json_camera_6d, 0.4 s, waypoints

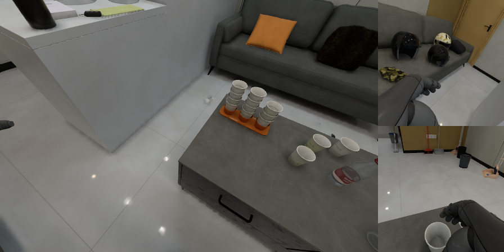R 871 410 286, 42 42 80, 34 75 -57, 86, tips 15 -4 125, 21 97 126, 4 97 125, -12 98 121, -28 96 107. L -372 14 217, -37 -26 89, 91 -27 30, 96, tips 15 12 123, 21 -106 124, 4 -106 125, -13 -107 122, -28 -104 102. Base. Camera 1029, 7 -63 -78
{"right": {"position": [0.871, 0.410, 0.286], "rotation": [0.839, -0.517, -0.170, 0.345, 0.747, -0.569], "gripper": 0.086, "thumb": [0.015, -0.004, 0.125], "index": [0.021, 0.097, 0.126], "middle": [0.004, 0.097, 0.125], "ring": [-0.012, 0.098, 0.121], "little": [-0.028, 0.096, 0.107]}, "left": {"position": [-0.372, 0.014, 0.217], "rotation": [-0.161, -0.929, -0.332, 0.915, -0.267, 0.304], "gripper": 0.096, "thumb": [0.015, 0.012, 0.123], "index": [0.021, -0.106, 0.124], "middle": [0.004, -0.106, 0.125], "ring": [-0.013, -0.107, 0.122], "little": [-0.028, -0.104, 0.102]}, "base": [0.000, 0.000, 0.000]}

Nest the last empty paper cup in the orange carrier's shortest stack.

{"right": {"position": [0.895, 0.467, 0.303], "rotation": [0.852, -0.488, -0.190, 0.303, 0.755, -0.581], "gripper": 0.086, "thumb": [0.015, -0.004, 0.125], "index": [0.021, 0.097, 0.126], "middle": [0.004, 0.097, 0.125], "ring": [-0.012, 0.098, 0.121], "little": [-0.028, 0.098, 0.105]}, "left": {"position": [-0.372, 0.014, 0.217], "rotation": [-0.161, -0.929, -0.332, 0.915, -0.267, 0.304], "gripper": 0.096, "thumb": [0.015, 0.012, 0.123], "index": [0.021, -0.106, 0.124], "middle": [0.004, -0.106, 0.125], "ring": [-0.013, -0.107, 0.122], "little": [-0.028, -0.104, 0.102]}, "base": [0.000, 0.000, 0.000]}
